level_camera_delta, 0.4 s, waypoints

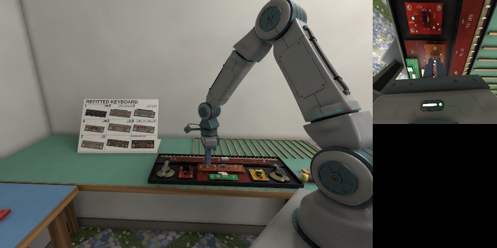R 94 387 692, 1 100 1, -6 -1 100, 8. Base. Camera 445, 0 30 95, 100 -1 0

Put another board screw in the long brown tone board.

R500517501500500499492 B500500500
